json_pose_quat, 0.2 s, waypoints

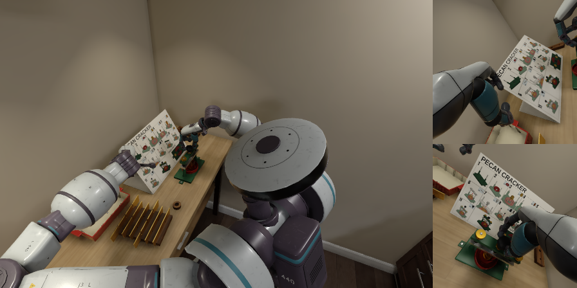R 693 -251 182, 2 0 -100, 93 38 2, 7, tips 4 38 154, 41 76 154, 9 56 87. L 730 80 233, 33 -7 -94, -84 43 -32, 23, tips 24 -28 133, 25 -89 136, 9 -54 93. Base. Camera -61 406 1011, 51 -59 -63, -73 -68 6
{"right": {"position": [0.693, -0.251, 0.182], "rotation": [0.007, 0.558, 0.830, 0.007], "gripper": 0.007, "thumb": [0.004, 0.038, 0.154], "index": [0.041, 0.076, 0.154], "middle": [0.009, 0.056, 0.087]}, "left": {"position": [0.730, 0.080, 0.233], "rotation": [0.124, -0.521, 0.836, -0.116], "gripper": 0.023, "thumb": [0.024, -0.028, 0.133], "index": [0.025, -0.089, 0.136], "middle": [0.009, -0.054, 0.093]}, "base": [0.000, 0.000, 0.000]}

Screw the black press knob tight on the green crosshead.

{"right": {"position": [0.693, -0.250, 0.182], "rotation": [0.006, 0.557, 0.830, 0.006], "gripper": 0.000, "thumb": [0.019, 0.048, 0.151], "index": [0.032, 0.068, 0.150], "middle": [0.009, 0.056, 0.086]}, "left": {"index": [0.025, -0.089, 0.135], "middle": [0.009, -0.055, 0.092]}}
